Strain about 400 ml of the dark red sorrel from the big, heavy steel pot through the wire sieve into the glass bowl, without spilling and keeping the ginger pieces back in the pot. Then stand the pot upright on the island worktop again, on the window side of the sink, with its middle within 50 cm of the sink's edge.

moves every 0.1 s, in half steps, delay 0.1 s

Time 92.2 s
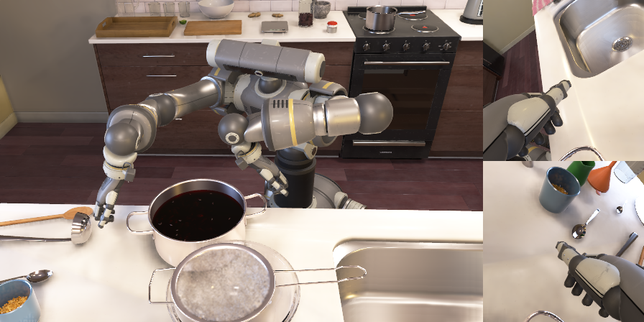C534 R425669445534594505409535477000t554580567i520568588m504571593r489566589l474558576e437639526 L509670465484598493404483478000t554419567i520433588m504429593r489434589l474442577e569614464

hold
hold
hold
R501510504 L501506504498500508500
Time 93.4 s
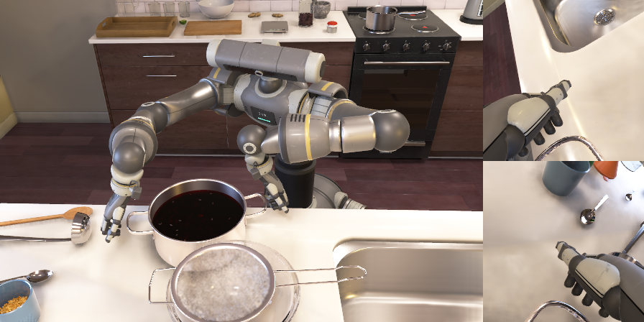C534 R426684448534594504409534478000t554580567i520568588m504571593r489566589l474558576e429648530 L509684467463592489410461481000t554419567i520433588m504429593r489434589l474442577e579623462

R506530501t499501500i500495496m500494496l500496497 L496530499i500505497m500506496l500504497
R510522502t498501500i500496497m500495497r501495497l500497498 L490520498t499500500i500504498m500505497r501505497l500503498
R512514503t497502499i499495498m500495497r501496497l501497498 L486514497i500505498m500505497r501504498l501503498
R514506503t498501499i499495497m500494497r500495497l501497498 L485508496i500505497m500506497r500505497l501503498
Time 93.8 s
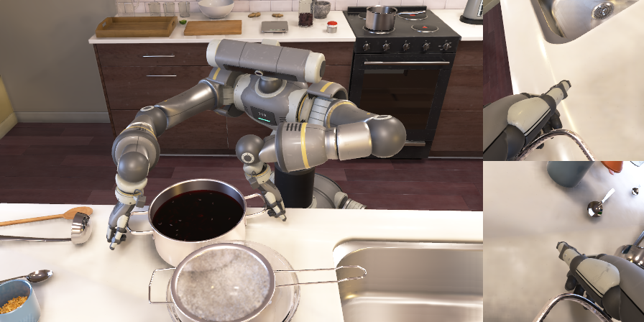C534 R427690449534594504409534478000t553581567i520561584m504563588r489559585l474553573e428652531 L507690466463592488410461481000t554419567i519439584m504437589r489441585l474448573e577626460

R514504502t498501499i500494496m500494496r500495496l501497498 L486504497t498499500i500506496m500506496r500505496l501503498
R512500501t497501500i500494496m500494495r500495496l500497498 L488500497t497499499i500506496m500506495r500505496l500503498
R510498502t496501499i500495496m500494495r500495496l500497498 L490498498i500505496m500506495r500505496l500503498
R506496501t496501499i500496497l500498498 L494496500t497499499i500504497r500504497l500502498
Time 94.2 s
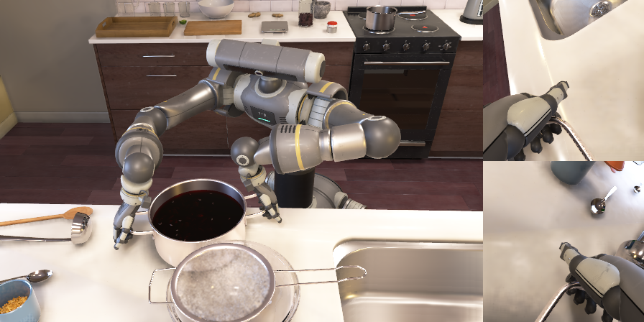C534 R430691449534594504409534478000t550583566i519554579m504555583r490553580l475549570e428653531 L504690466463592488410461481000t551418567i519447579m504445583r489447580l475451570e574626460

R504496501i500497497m500496496r500497497 L496496501t496498499i500503497m500504496r500503497
R502494500t498501500i500497497m500497496r500497497l500498499 L498494500t496498499i500503497m500503496r500503497l500502499
Ri500497497m500497496r500497497l500499499 Li500503497m500503496r500503497l500501499
R500498500i500497497m500497496r500497497l500499499 L500496500i500503497m500503496r500503497l500501499
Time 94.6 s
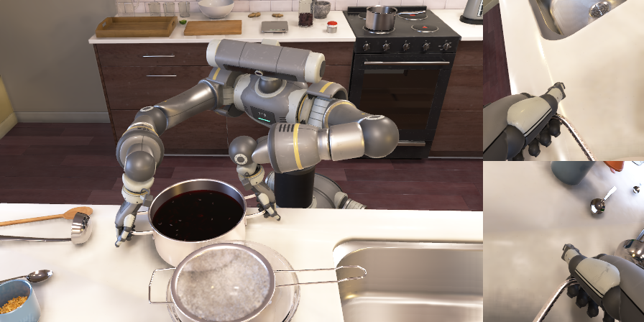C534 R431690449534594504409534478000t546584565i519550575m504550578r489548576l475547568e428652531 L504689466463592488410461481000t547416565i519451575m504450578r489452576l475454568e573626460

Ri500497497m500497496r500498497l500499499 Lt499500500i500503497m500503496r500502497l500501499
Ri500498497m500497496r501498497l500499499 Li499502496m500503496r501502497l500501499
Ri500498496m500498496r501498497l500499499 Li499502496m500502496r501502497l500501499
Ri500498496m500498496r500498497l500499499 Li499502496m500502496r500502497l500501499
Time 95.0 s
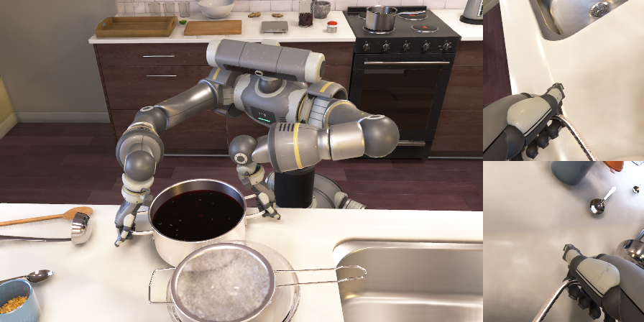C534 R431690449534594504409534478000t545584565i519546571m504547573r490545572l475545567e428652531 L504689466463592488410461481000t546416565i519454571m504453573r490455572l475455567e573625460

Ri500498496m500498496r500498497l500499499 Li500502496m500502496r500502497l500501499
Ri500498496m500498496r500498497l500499499 Li500502496m500502496r500502497l500501499
Ri500499496m500499496r500498497l500499499 Li501502496m500501496r500502497l500501499
Ri500499496m500499496r500498497l500499499 Li500501496m500501496r500502497l500501499
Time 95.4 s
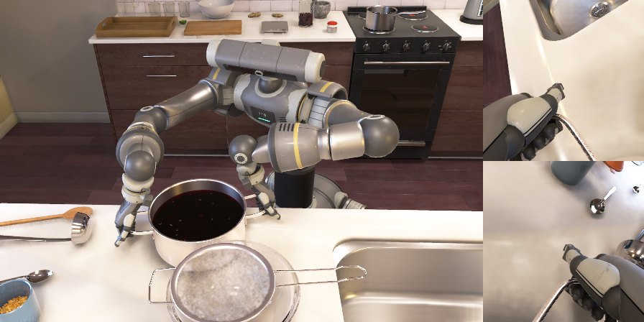C534 R431690449534594504409534478000t545584565i519544566m504544568r490543568l475544566e428652531 L504689466463592488410461481000t546416565i518457566m504456568r490457568l475456566e573625460

Ri500499497m500499496r500499497l500499499 Li500501497m500501496r500501497l500501499
Ri500499497r500499497l500499499 Li500501497m500501496r500501497l500501498
Rt499500500m500499498 Li500501497m500501496r500501497
Rm500500498 Li500501497m500501496r500501497
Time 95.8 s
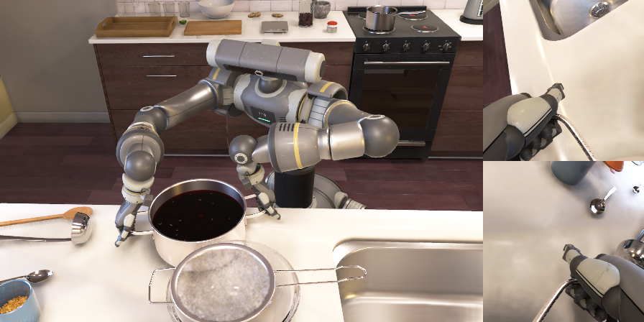C534 R431690449534594504409534478000t545584566i519543562m504543563r490541564l475543565e428652531 L504689466463592488410461481000t546416565i519458562m504457562r490459564l475457564e573625460

Ri500500498r500500499 Li500500497m500500496r500501497l500501498
Rm500500498 Li500500497m500500497r500501497
Rt501500500r500500499 Li500500497m500500497r500501497
Ri500500499m500500498r500500499 L500500500t499500500l500501499
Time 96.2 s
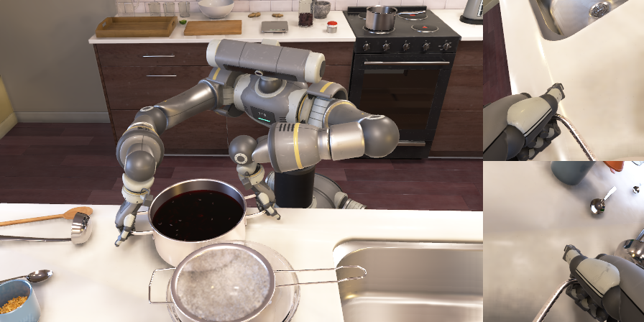C534 R431690449534594504409534478000t544584565i519542560m504543561r490541563l475543564e428652531 L504689466463592488410461481000t546416565i519458558m504457558r490460561l475458562e573625460

R500498500i500500499 Li500500498m500500498r500500498
Rr500500499
Ri500500499m500500498r500500499 Lm500500499
Ri500500499r500500499 Li500500499m500500499r500500499l500500499
Rr500500499 Lm500500498
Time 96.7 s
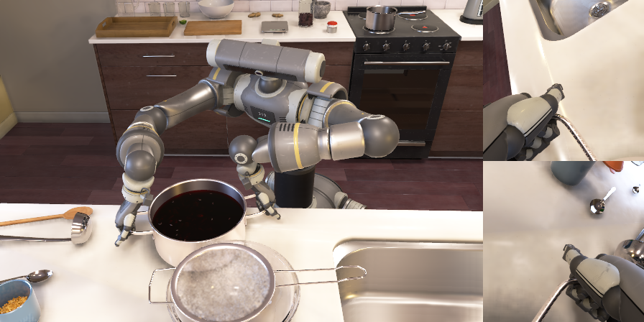C534 R431689449534594504409534478000t545584565i519542559m504543559r490541562l475543564e428652531 L504689466463592488410461481000t544416565i519458555m504457556r490460558l475459561e573625460

Ri500500499m500500499r500500499 Lt501500500i500500499r500500499
Ri500500499m500500499r500500499 Li500500499r500500498
Rr500500499
Ri500500499m500500499r500500499 Li500500499m500500498l500500499
Ri500500499m500500499r500500499 Lr500500499
Rm500500499r500500499 Lr500500499
R498498500i500500499m500500499r500500499 L500498500l500500499
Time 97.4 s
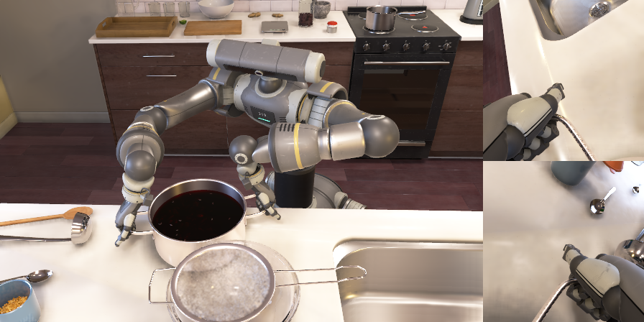C534 R431689449534594504409534478000t545584565i519542557m504543556r490541560l475543564e428652531 L504689466462592488410461481000t546416565i519458554m504458554r490460555l476459560e573626460

Ri500500499m500500499r500500499 L500496500
R498496500r500500499 Lm500500499r500500499
R498494500l500499499 L500494500l500501499
R498494501 L500492500i500500499r500500499
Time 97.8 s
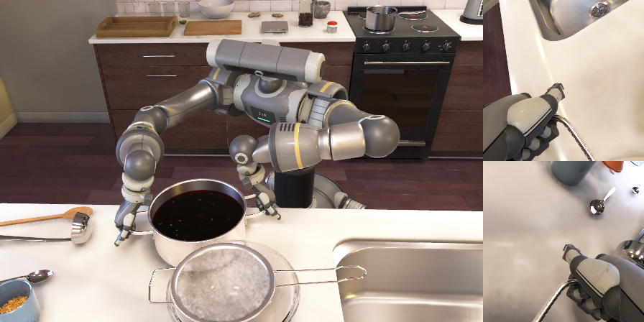C534 R431689449534594504409534478000t545584565i519541557m504543556r490541559l475543565e428652531 L504689465462592488410461481000t546416565i519458554m504459553r490460555l476459559e573625460

R498492501r500500499 L500492502m500500498r500500499l500501498
R496490501i500500499l500499498 L501488502r500500498
R496488501m500500499r500500499 L501486502i501500498
R498484501i500500498r500500498l500499498 L503484503i501499497m500499497r500500497
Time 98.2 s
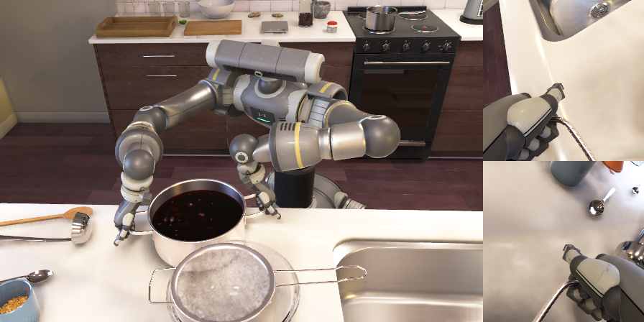C534 R430689449535594504409535478000t545584565i519541557m504543556r490541558l476542564e427652531 L504688465462592488410460481000t546416565i519458553m504459553r490460553l476459559e573625460

R498480501m500500498l500499498 L505480503e500486506
R498478501r500500498 L505478503m500499497r500500498
R498474501i500500497m500500497r500500497 L507478506i500499497m500499497r500499498l500501498
R497474503 L507480506r500499498
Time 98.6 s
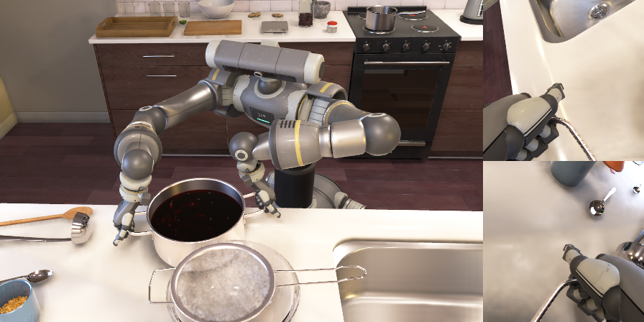C534 R430688449536593504409536478000t545584565i519542557m504542554r490541555l476541564e427651531 L503687465462592487410460482000t546416565i520458552m504459551r490460551l476460558e574624460

R497476503m500501497r500500497l499499498 L509472504m500499497r500500497
R493468502i500500497m500501497 Li500499497m500499497l499501498
Rr500500498 L507482506m500499497
R495474503m500501497r500500497l500499498 L507486506i500499497m500499497r500499497
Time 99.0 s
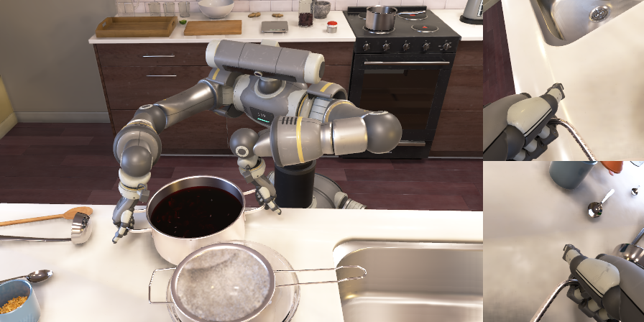C534 R430685449536593504409536478000t545584565i519541555m504541553r490541553l476541563e428650531 L504684465462591487410460482000t546416565i519459551m504460550r490461550l476461558e574623461

Ri501500497m500501497 Li500499497m500499497
Lm500499497
Rm500501497r500500497 Li500499497m500499497r499499497l500500498
Ri500500497m500501497l499499498 Lm500499497
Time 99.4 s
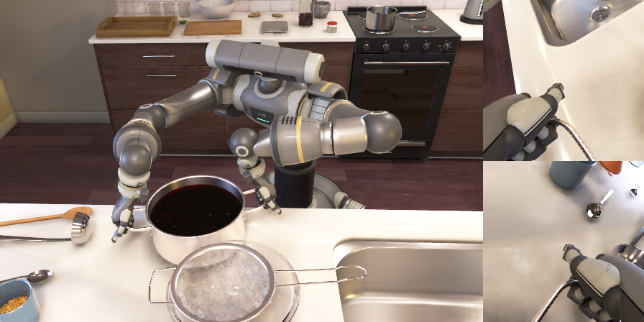C534 R430685449536593505409536478000t545584565i520541554m504541551r490540551l477540562e428649531 L504684465462592487410460481000t546416565i519459550m504461549r490461549l476462557e574623461

Li500499497m500499497
Rm500501497r499500497 L505486505m500499497r500499497l500501498
R500478502i500500497l499499498 L505484505
R500474502499500504500m500501497 L505480505m500499497
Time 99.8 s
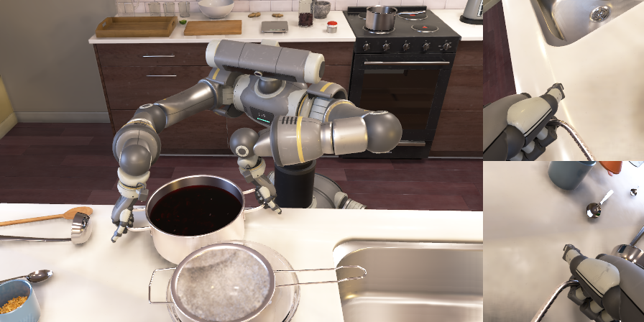C534 R430685449536593505409536478000t545584565i519541553m504540550r490539550l476539561e428649531 L504684465462592487410460481000t546416565i519460549m504461547r489462547l476463557e575623461

R500468502i500501497 L505474505i501499497r500499497
R501464504499500504500m501501497r500501497 L505470505m500499497
R501460504l500499498 L505466503500500498500l499500498
R501458504497500503500i500501497m500501497 L505460503
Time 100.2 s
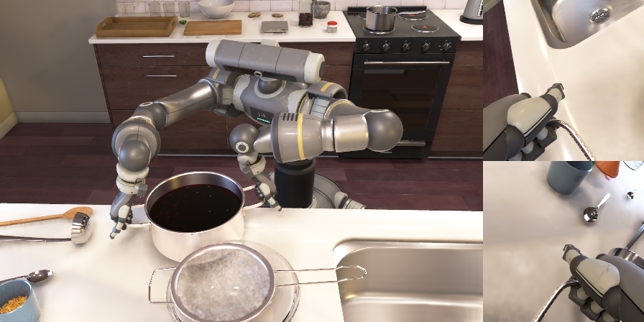C534 R429681449535593504409535478000t545584565i519541551m504540549r489539549l476539560e428648531 L504681465462592487410460482000t546416565i520460548m504462546r490462546l477463556e575622461

R501452502m500501497 L505454503501502496500r500499497l500500498
R500446506499502504500i500501497m500501497r500501497 L505448503
R502442509500504502500m500501497 L505446503499504496500
R502440509498504500500l499499498 L506444501499504496500l499501498e495476511
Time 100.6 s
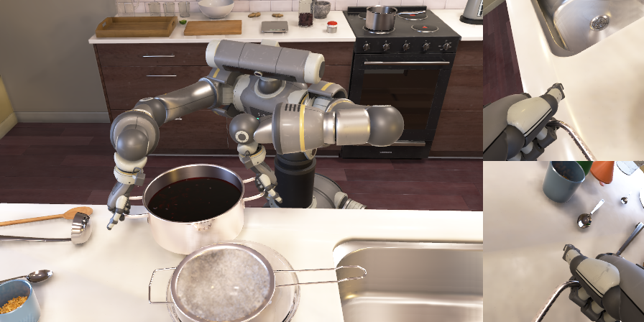C534 R429674449536593502409535478000t545584565i519541550m504539548r489539548l477538560e429644531 L504673465462592486410460483000t546416565i520461548m504462546r490462546l477464555e575619463

R501438511499506496500m500501497r500501497 L505442497501506496500e493478511
R502438515500508494500i500501497 L506444493501508494500e496480509
R504440517502508492500m500501497e502464507 L506446491502510492500i500498499e494482509
R503442519502510490500e504460509 L507446489502510492500e494484507
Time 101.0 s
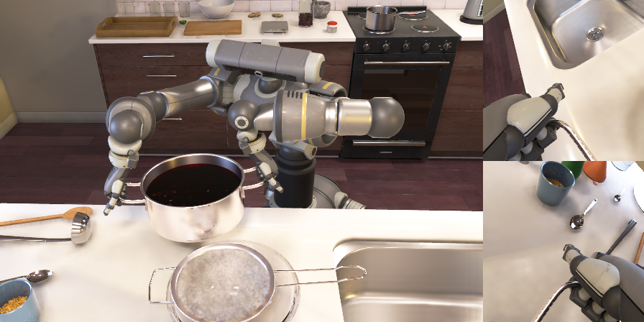C534 R430664450541591500410541482000t545584565i519540549m504539547r490538547l476537559e429639531 L505664463464592486408462488000t546416565i520461547m504462546r490463546l476464555e575615464

R505442522503514488500r500501497l500499498e505458512 L508450484502512492500l500500498e494488507
R509444523501516488500e505460514 L512454478502514492500e497488505
R515452522502516486500i501501497m500501497e502466515 L515458473502518490500e499492504
R519458523502518484500e500472516 L516464469502518490500e500496502
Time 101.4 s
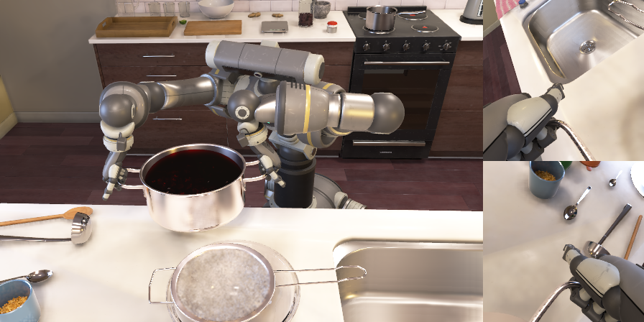C534 R431655453552586496415551491000t545584565i519540549m504538547r490538547l477537558e429632533 L506656458466594490406466498000t546416565i520461548m504462546r490463546l477464555e575613465

R524466521502520484500l499499498e495478519 L520472464502520490500e502502500
R530468520500522484500e492480523 L523478458502522490500l499500498e506504500
R538474520498524483500r500501497e488488524 L528482454501522490500e508504500
R543476519498524483500e486496523 L531484450499524489500e510502502
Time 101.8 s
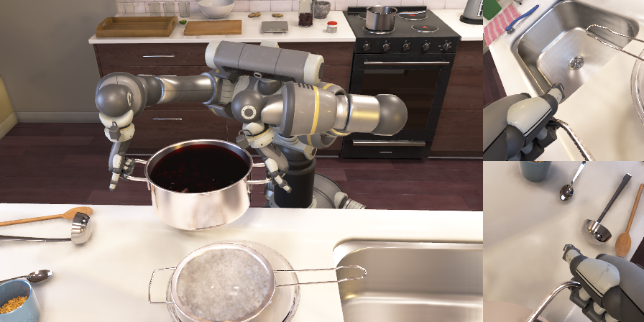C534 R436650456563577488423564503000t545584565i520540548m504538546r490538546l477536557e427628537 L511653449470595496405470512000t546416565i520461548m504462546r490463546l477464554e577615465

R549482517499524481500e485504519 L532486448499524487500e510502502
R553484511497524481500l500499498e485506517 L533488444501524488500e510504501
R556482508494524482500e487504517 L533488442499524489500l500500498e510506501
R562480510494524482500e490502514 L535486443497524489500e510506501
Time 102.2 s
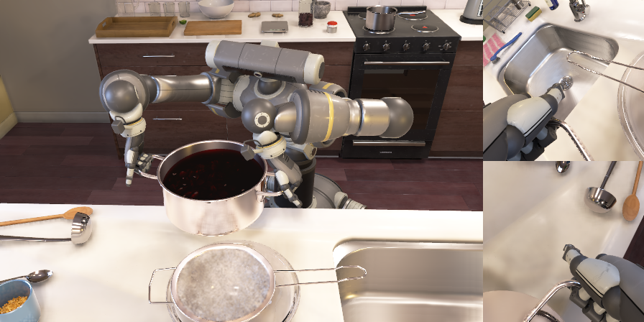C534 R446649458571565473436576514000t545584565i520540549m504538546r490537546l477536556e422630541 L517653436475597501408476530000t546416565i520460548m504462546r490463546l476464553e581616465

R566478509496524483500e494504509 L537484445499524487500e508504500
R565480504498524485500e499504504 L534484447499524487500e506502500
R564482500496522484500r500501497l499499498e500502500 L533486444499522489500e506502501
R565482498496520484500e502500499 L532484446499522489500l499500498e504500501
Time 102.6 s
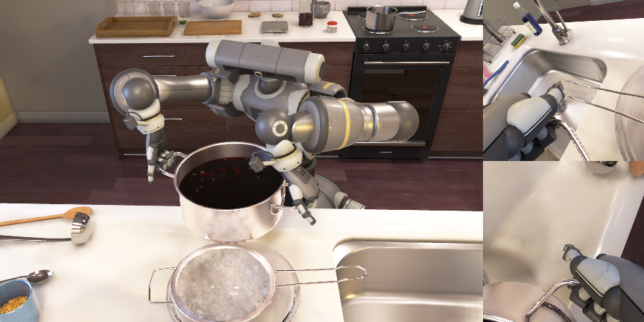C534 R459646458574552458451585520000t545584565i520540549m504538546r490537545l477535555e420632543 L525653423481598504413481546000t546416565i520460548m504462546r490463545l477464551e584619465

R563482497498520485500e508498494 L533482451499520487500
R561480497499518487500e513494491 L532482455499518487500r500499497
R557480496499516489500l499500498e514494487 L529482460501516488500
R551484493498514491500l499500498e514494487 L526482461501516490500l500500498
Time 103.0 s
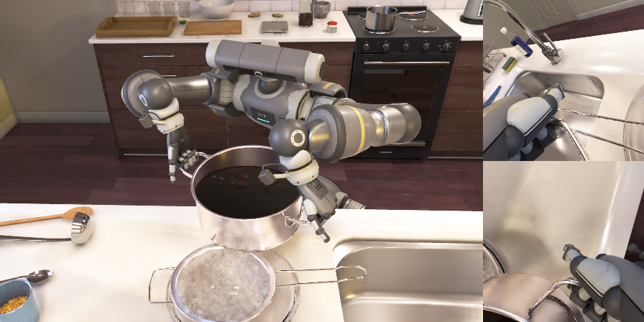C534 R472644455573541445466591522000t545584565i520540549m504538546r490537544l477534554e420633543 L532653412487599507420485558000t546416565i520460548m504462546r490463545l476464550e586620465

R544488491500512492500e516494486 L522484464501514490500
R539486492503510495500e519492484 L520484470500510492500
R534484494503508497500l500500498e521488483 L518482478500508492500
R530486495504506499500e520488487 L517482484500506492500
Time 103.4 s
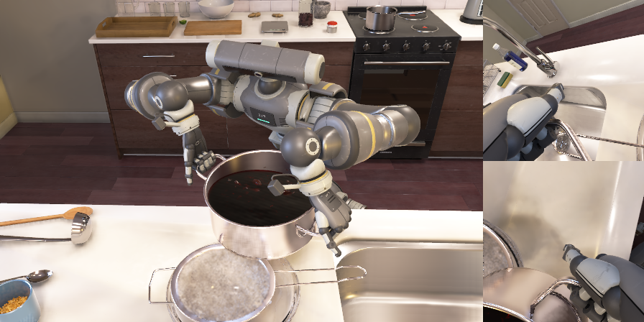C534 R481644452571534439475594524000t545584565i520540549m504538546r490537544l477534553e422633540 L537653404491599510425487565000t546416565i520461548m504462546r490463545l477464550e585620465

R522488495506504500500r499501497l499500498e520488487 L512482486498504493500
R515490498e518490486 L509484490500504494500
R511490499e515492489 L507484496l499500498
R508488502l500500498e512492493 L506482500
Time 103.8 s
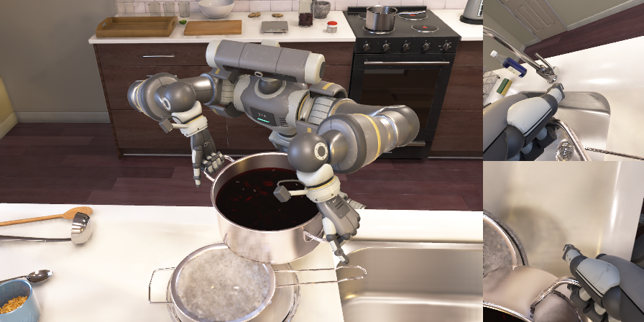C534 R485643450570533437478594525000t545584565i520540548m504538545r489537544l477535552e425633537 L540653400494599512427487567000t546416565i520461548m504462545r490463545l477464550e584621464

R505488505506500501500e509490496
Re507490498 L501482504
R500490506l499500498 L499484504499500496500
hold
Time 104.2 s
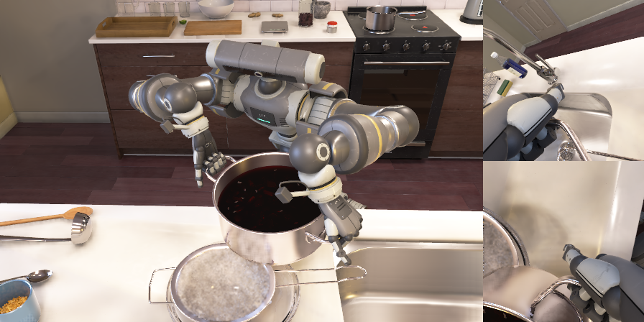C534 R486643449570533437479594526000t545584565i520540548m504538545r489537544l477535550e426632536 L540653399494599512427488567000t546416565i520461548m504462545r490463544l476464549e584621464

hold
hold
Rl499500498
hold
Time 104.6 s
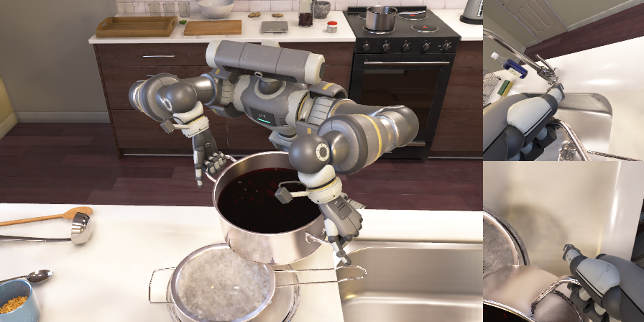C534 R486643449570533437479594526000t545584565i520540548m504538545r489537543l477535549e426632536 L540653399495599512427488567000t546416565i520461548m504462545r490463544l476464549e584621464

L500482506
L502480507501500496500
R502486509506500501500 L502480507501500494500
R500486508l500500498 L500482506
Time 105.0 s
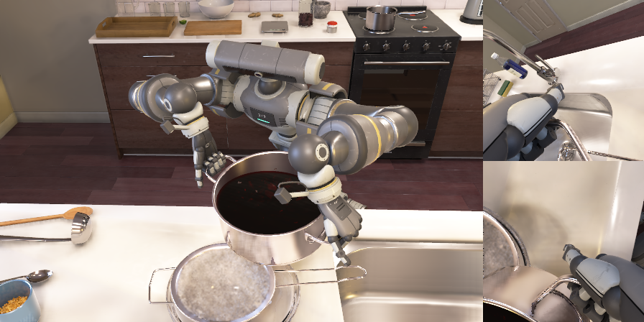C534 R486643449570533437479594526000t545584565i520540548m504538545r489537543l476535548e426632536 L540652399495599512427488567000t546416565i520461548m504462545r490463544l476464549e584621464

R498488508508500500500 L499482506501498494500
R499488506508500500500 L500482506504498493500
R500486506508500500500 L500480506504500493500
R500486508508498500500 L500480506503500495500
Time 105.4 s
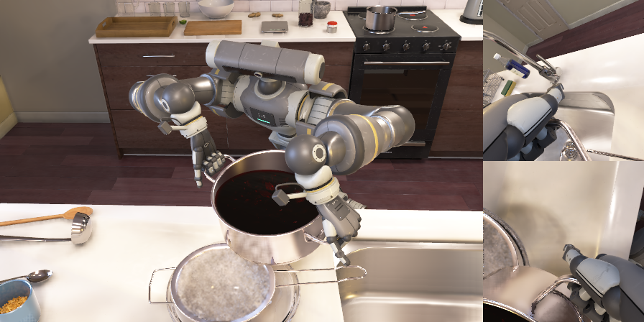C534 R485643449571533438481594529000t545584565i520540548m504538545r489536543l477535547e426633536 L540652399498599515426488567000t546416565i520461548m504462545r490463544l476464549e582620464

R498486508509498498500 L500480506503500495500
L499482506504500493500
R498488508506500500500l499500498
R500486508506500500500 L502482507501500494500
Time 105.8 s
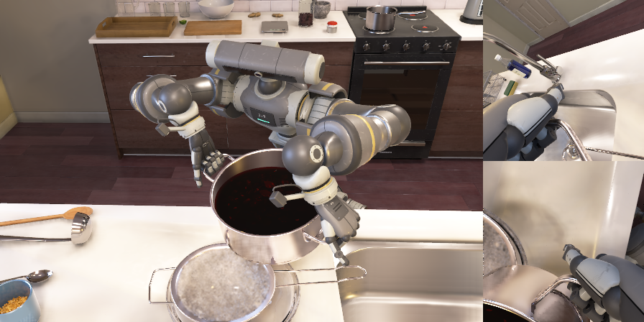C534 R485643449572533439483594531000t545584565i520540548m504538545r489536543l477535547e427633535 L540652399500598518426488567000t546416565i520461548m504462545r490463544l476464549e579620463

R500486508508500502500 L502480507
hold
R500488508507498504500
R500490508508498502500
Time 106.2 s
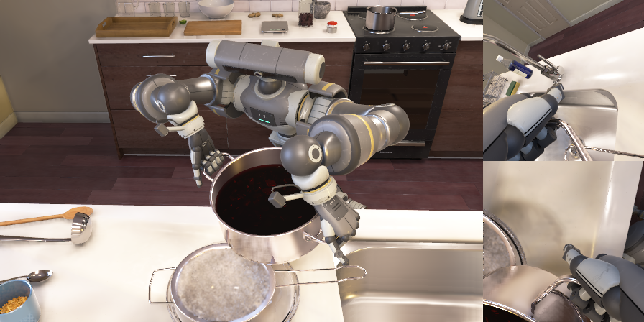C534 R485642448572533439484593533000t545584565i520540548m504538545r489536543l477535547e427633535 L540651399502598518426489567000t546416565i520461548m504462545r490463544l476464549e578619463

R502488509 L502482507501500496500
hold
hold
hold
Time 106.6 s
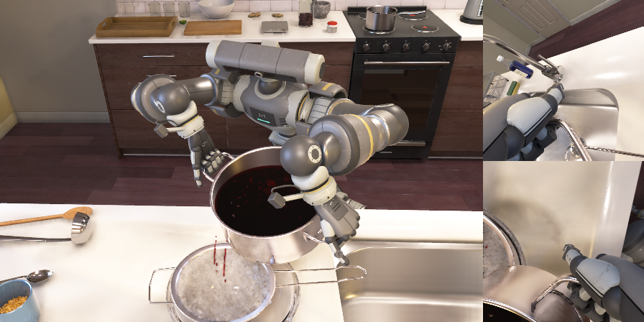C534 R485642448573534440485593534000t545584565i520540548m504538545r489536543l477535546e428633534 L540651399502598519426489567000t546416565i520461548m504462545r490463544l476464549e578619463

R500490508505500503500
L502482507499498498500
hold
hold
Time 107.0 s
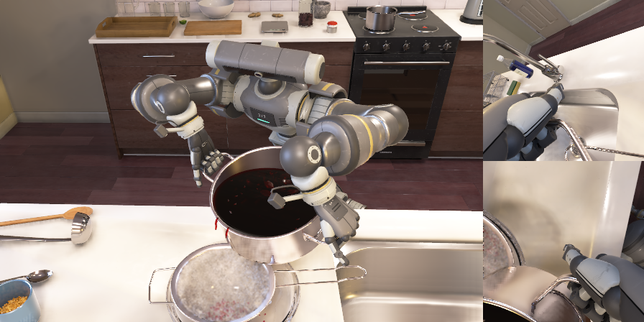C534 R485642448572534440485593534000t545584565i520540548m504538545r489536543l477535546e428633534 L540651399502598519426489566000t546416565i520461548m504462545r490463544l476464549e578619463

hold
hold
hold
hold
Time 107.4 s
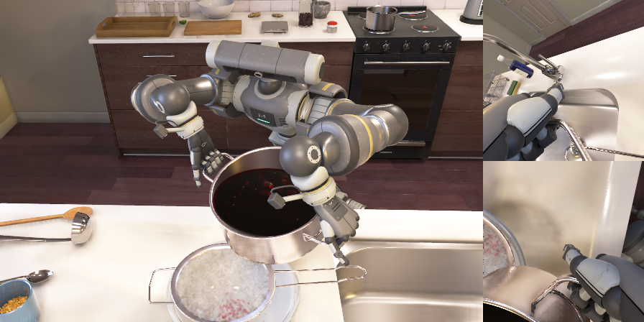C534 R485642448572534440485593534000t545584565i520540548m504538545r489536543l477535546e428633534 L540651399502598519426489566000t546416565i520461548m504462545r490463544l476465549e578619463

R500486506 L501482504
L500480502
R499486506 L500480502501500496500
R499486506506500501500 L499480504
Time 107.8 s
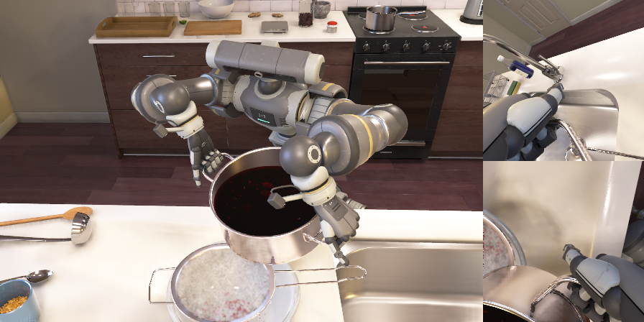C534 R485642448572534440485593534000t545584565i520540548m504538545r489536543l477535546e428633534 L540651399502598519426489566000t546416565i520461548m504462545r490463544l476464549e577619463

hold
hold
R500488508r500501497
hold
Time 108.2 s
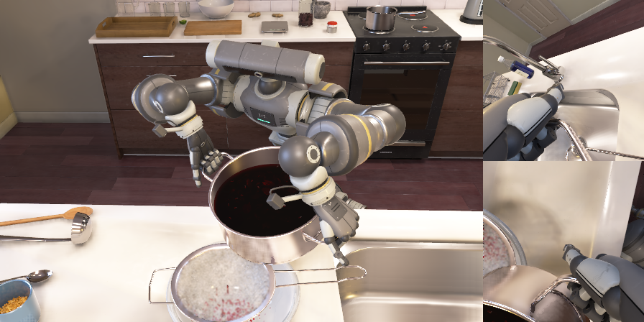C534 R484642448573534440485593535000t545584565i520540548m504538545r489536543l477535546e429633534 L540651399503598520426489566000t546416565i520461548m504462545r490463544l476464549e576619463

hold
hold
hold
R501488511 L500482506
